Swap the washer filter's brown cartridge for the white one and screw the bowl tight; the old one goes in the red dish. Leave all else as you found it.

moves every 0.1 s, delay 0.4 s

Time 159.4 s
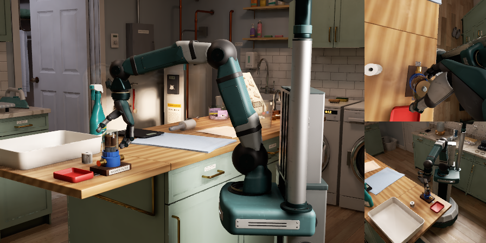C508 R437576663440579488578561516079t515500625i521593625m505594625e530504633

Rt500511500i499491500m500497500
R500500500500497500500t501524499i499482500m501492500
R500500502500485500500t502535496i499475498m501487499
R499501504500470500500
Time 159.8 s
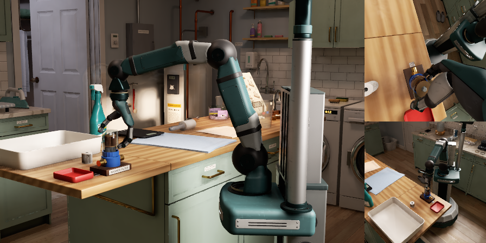C508 R437576662440580506579560493072t515503625i521590625m504590625e530504632

R498501505500456500500t501535494i499475497m500486498
R497501505500448501500
R496501505500444501500
R495501504500442501500t500535495m501487498
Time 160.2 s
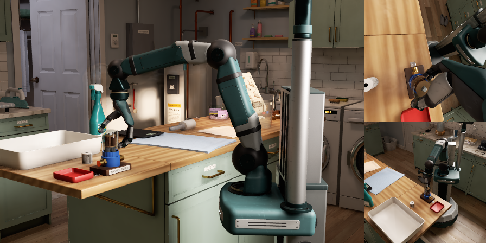C508 R437576663440580497580560504068t516505625i521587625m504589625e530504633

R495501503500442501500
R494501501500442502500
R494500500500442502500
R494500499500442501500
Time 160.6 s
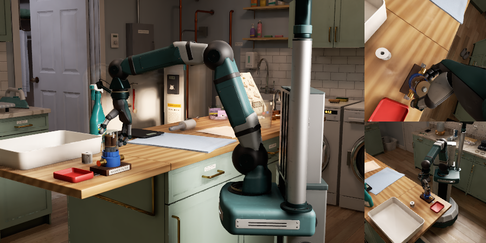C508 R437576663459580457557560557067t517505624i521587625m504588625e527505635

R495501498500443500500
R495501497500443500500
R496500496500442500500
R497500495500442499500
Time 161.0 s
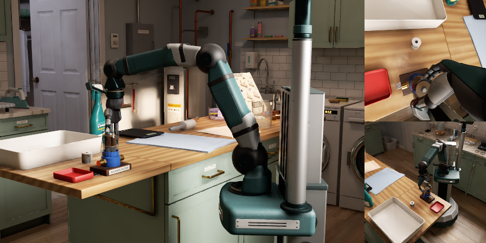C508 R436576663503580440496560580068t516505625i521587625m504588625e522508638

R498500495500442499500t499536494i499477497
R500501494500442499500
R501501494500443499500
R502501495500443498500
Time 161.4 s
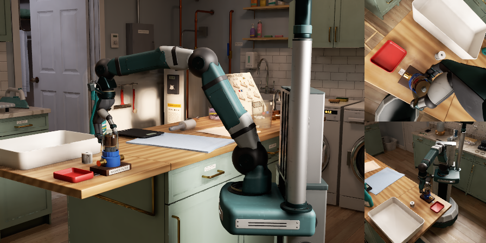C508 R435575662546580462438559551067t516505625i521587625m504588625e516511639

R503500495500442498500
R504501496500442498500t498535495
R505501497500442498500
R505501498500442498500
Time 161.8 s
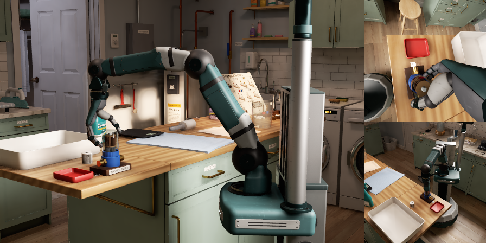C508 R436575661558581508420559490067t516506625i521587625m504588625e513512638

R506501500500442498500
R506501501500443499500
R506501502500443499500
R505501503500442499500
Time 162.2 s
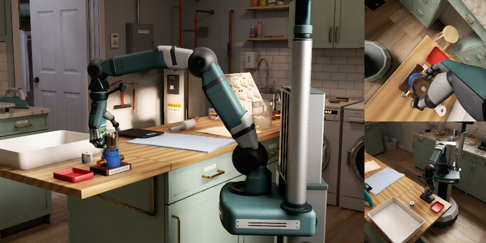C508 R436575661534580550453560435067t516506625i521587625m504589625e515511635

R504501504500442499500
R504500505500444500500
R503500505500451500500
R501501504500461501500t500526497i500482499m501489499
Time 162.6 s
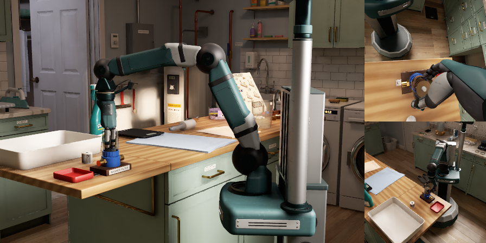C508 R437575661487580559516560422067t514506625i521587625m504589625e521507633

R500501502500477501500t501509500i500494500m500496500
Rt501499500i500501500m500501500
R499500499500501501500t501497500i499503500m500504500
R499500499500506501500t500496500i499505500m500506500
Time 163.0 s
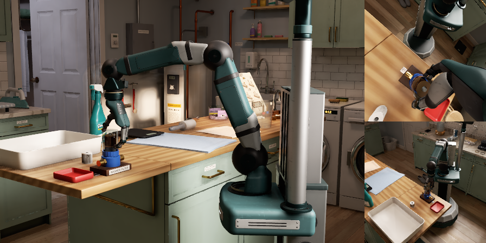C508 R438575662452580534566559454067t513506625i521587625m504589625e527505632

R499500498500518501500t501493500i499509500m500509500
R498500497500531501500m500504500
R497500496500544500500t501497500i500503500
R495500496500552500500
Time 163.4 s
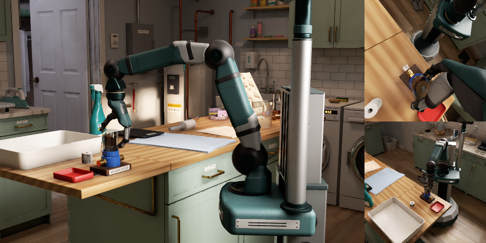C508 R437575662448580529571560462073t514503624i522590625m504591625e528505632

R495501497500556500500t500501500
R495500498500556500500i500499500
R494500499500557500500
R493500501500557500500
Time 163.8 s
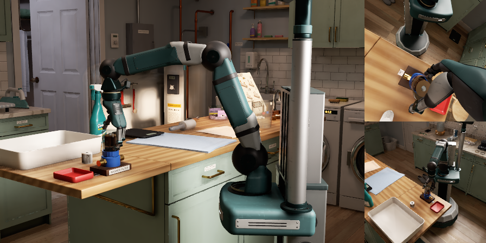C508 R437575662467580550544560433085t515497624i521597625m504597625e525506632

R494500502500557500500
R495500503500557500500
R496500504500557501500
R496501505500556501500
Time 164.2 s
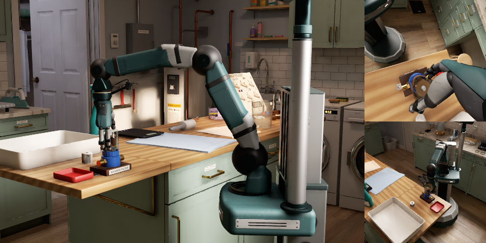C508 R436575661514580558481560422084t515498624i521596625m504597625e518509633

R497500505500556500500
R498500506500557500500
R500500506500557500500
R502500506500557500500
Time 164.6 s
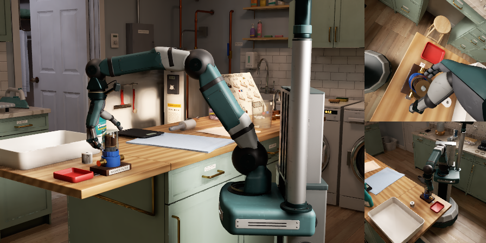C508 R436575662552580530430560461084t515498624i521596625m504597625e512512636

R502500506500557500500
R503500506500556501500
R504499504500556501500
R505499503500557500500
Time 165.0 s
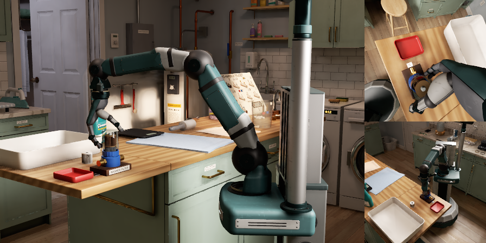C508 R436575662558580482424561524084t515498624i521596625m504597625e512513639

R505500502500557500500
R506500501500557500500
R507500500500556500500
R506500499500556500500
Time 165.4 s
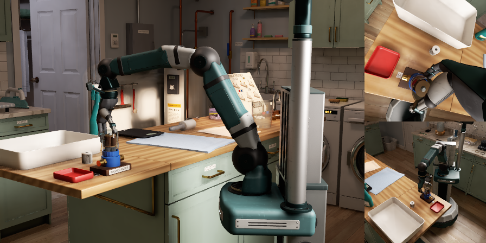C508 R436575663526580446465560572084t515498624i521596625m504597625e517510639

R505500498500557500500
R505500497500557500500
R504500496500557500500
R503500495500555499500t500505500i500494500m500494500
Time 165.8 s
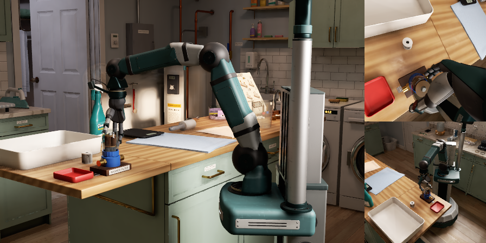C508 R436575663478580444529560575084t515498624i521596625m504597625e524507637

R502500495500548499500
R501500496500539500500t500505500i500494500
R501500498500523500500t500504500i500494500m500495500
Rt500504500i500499500m500495500
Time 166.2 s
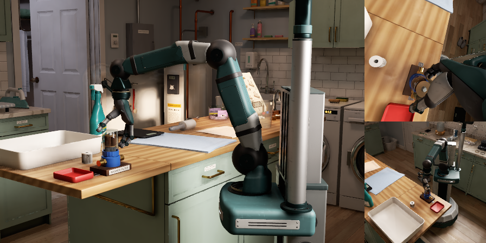C508 R437575663444580478574561530083t515498624i521596625m504596625e529504634

Rt500499500m500495500
R500500500500500500500t501506500i500495500m500499500
Rt501520500i500485500m500495500
Rt502534497i499478499m500490499
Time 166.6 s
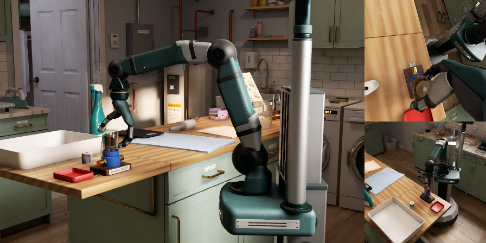C508 R437575663440580505579560493072t515503624i521589625m504590625e530504632

R499500500500498500500t502536495i499477498m500488499
R499500501500485500500t502536494i499476497m500487498
R499501503500470501500
R498501505500456501500
R497501505500447501500
R496501505500443501500
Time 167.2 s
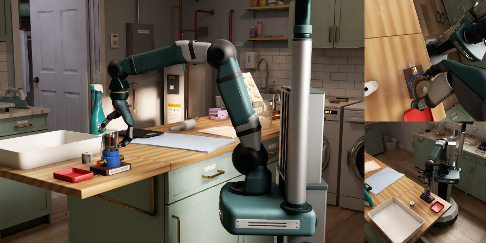C508 R437575663440580505580560494067t515505625i521587625m504589625e529504632

R495501504500442501500
R494500502500442501500
R494501501500442502500
R494501500500442502500
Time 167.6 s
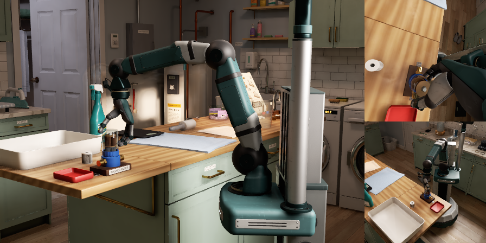C508 R437575663451580466567560544067t516506624i521587625m503588625e528505635

R494501499500442501500t499535495m501487499
R494501498500442500500
R495501496500442500500
R496501495500442500500
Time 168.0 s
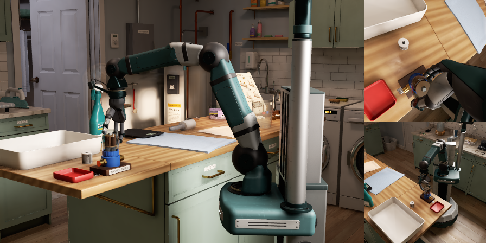C508 R436575663485580442521560577067t516506624i521587625m503588625e524507637

R497501495500442499500
R499501495500442499500
R500501494500442499500
R501501494500442499500
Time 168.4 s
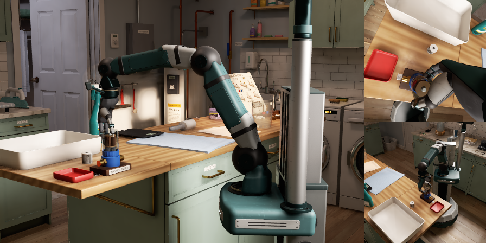C508 R435575662532580449457560568067t515505625i521586625m504588625e517510639

R502501495500442498500
R503501495500442498500
R504501496500442498500
R505501497500442498500
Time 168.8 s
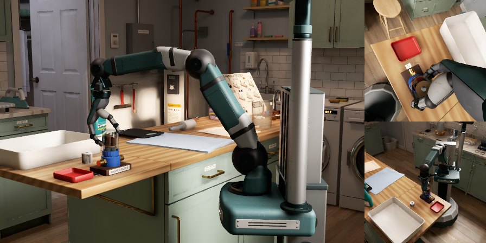C508 R435575662558581490421559515067t515506625i522586625m504588625e513512639

R506501498500442498500
R506500500500442498500
R506501501500442498500
R506501502500442499500
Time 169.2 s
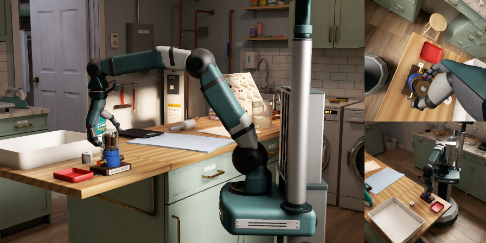C508 R436575661547580536435559452067t515506625i522587625m504588625e514511636

R505501503500442499500
R505501504500442499500
R504501505500444500500
R503500505500450500500
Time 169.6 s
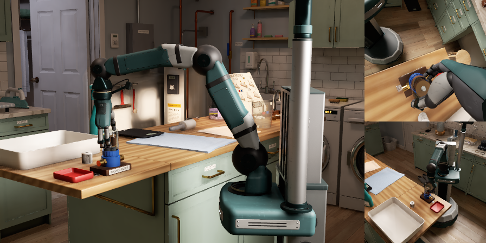C508 R437575661499580560500560420067t515506625i522587625m504589625e521507633

R501501504500460501500t500527497i499482499m501490499
R500501502500477501500t500509500i500494500m500497500
Rt501499500i500501500m500501500
R499501500500501501500t500497500i500503500m500503500
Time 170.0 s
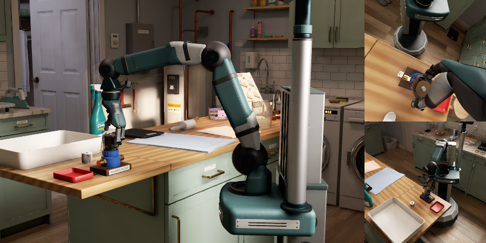C508 R437575662461580545553560440067t515506625i521587625m504588625e526505632

R499500499500506501500t500495500i500505500m500506500
R499500498500518501500t500492500i500509500m500510500
R498500497500531501500t500494500i499508500m500506500
R497500496500543500500t500498500i499503500m500502500
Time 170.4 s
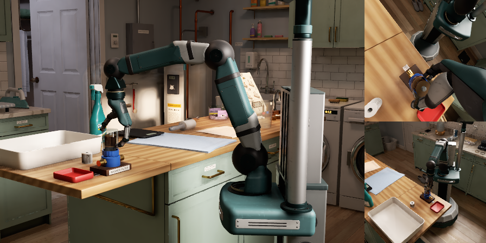C508 R437575662447580527572559463069t515504624i522588625m504589625e528505632

R495500496500551500500
R495500497500554500500
R495500498500555500500t500501500
R494500499500556500500
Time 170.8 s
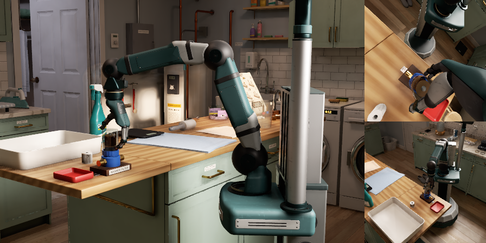C508 R437575662455580540560560447085t515497624i522597625m504597625e527505632

R494501500500556500500
R494501502500556500500
R495500503500556501500
R495500504500556500500
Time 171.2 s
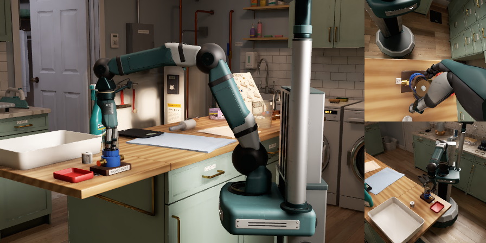C508 R437575661494580560508560420084t515497625i521596625m504597625e520508633

R496500504500555500500
R497500505500555500500
R498500506500556501500
R500500506500556501500
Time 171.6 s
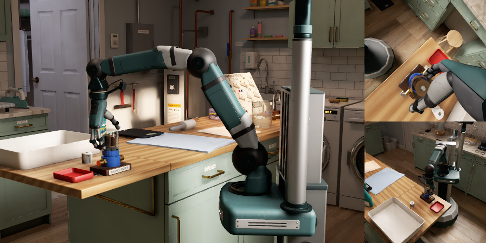C508 R436575661540580545448560440083t515498625i521596625m504597625e514511635

R501500506500554500500t500504500i500495500m500495500
R501500505500547500500
R501500504500538500500t500504500i500495500m500495500
R501500502500523500500t500504500i500495500m500495500
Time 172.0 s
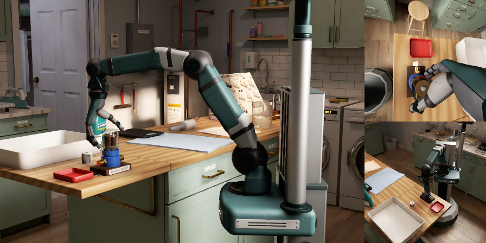C508 R435575662560580503420560496083t515498625i521596625m504597625e512513638

Rt500504500i500494500m500495500
Rt500499500i500499500m500495500
Rt501500500i500499500m501500500
R500499500500497500500t501514500i500491500m501497499
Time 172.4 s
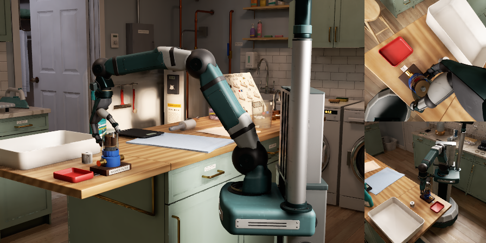C508 R435575662549580464436560547075t515502625i521591625m504592625e514512640

R499500498500485500500t502528498i500482499m500492499
R498502496500471500500t502537495i499476498m500488498
R498502495500457500500
R499502494500449500500t501537494i499476497m501486498
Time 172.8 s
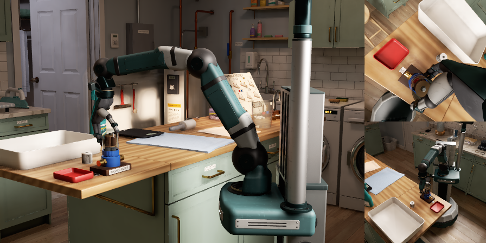C508 R435575662546580461439560552073t515502624i521590625m504589625e515511640

R500502494500445499500
R501502494500443498500
R502502495500443498500i499477498
R504502495500443499500
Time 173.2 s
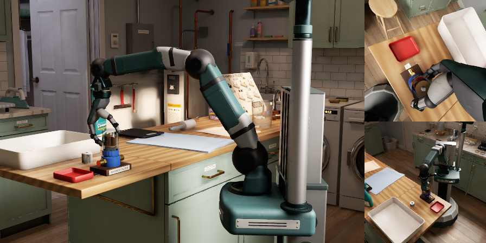C508 R435575662558580486422559519067t516505625i521587625m503588625e513512639

R505502497500444499500
R505502498500445498500
R505502499500451498500
R504502500500461498500t499528497i499482499m501489499
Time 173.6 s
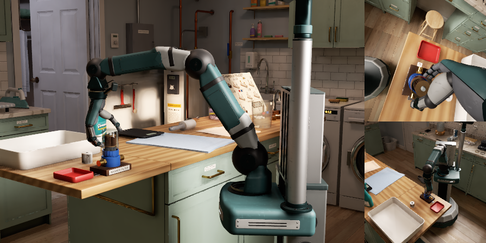C508 R436575661550580532432559458067t516505625i521587625m503588625e513512637

R502502501500476498500t499509500i500494500m500496500
R500502501500490499500t500499500i500501500m500501500
Rt500497500i500503500m500503500
R500502501t500496500i500505500m500506500
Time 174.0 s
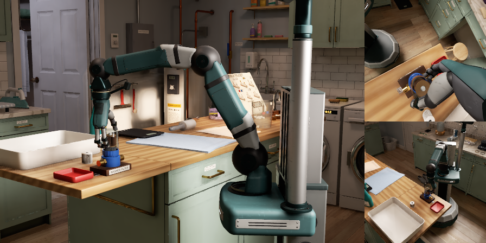C508 R436575661515580558477560423067t516505625i521587625m503588625e517509634

Rt499493500i500508500m500509500
Rt498495500i500508500m501505500
Rt499498500i500503500
R500500500500504501500
